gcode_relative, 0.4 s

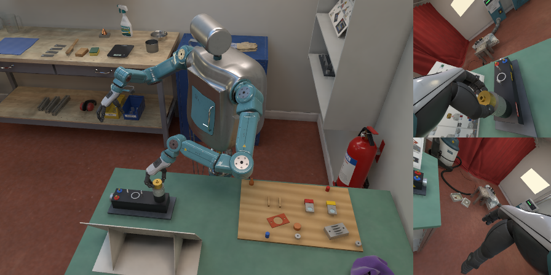R 472 -315 249, 0 0 -100, 100 0 0, 96, tips 15 -12 123, 21 106 124, 4 106 125. L 475 172 178, -1 1 -100, -99 14 1, 32, tips 16 -23 124, 24 -69 125, 6 -70 125. Base. Camera 866 1157 1283, -43 -64 -64, -83 56 -1

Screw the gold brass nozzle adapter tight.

T2 G91 G1 X-0.8 Y0.8 Z-0.8 A-0.3 B0.2 C-41.5 S16.8
T2 M100 (index) -0.8 1.6 -0.5
T2 M100 (middle) 0.9 0.7 0.7
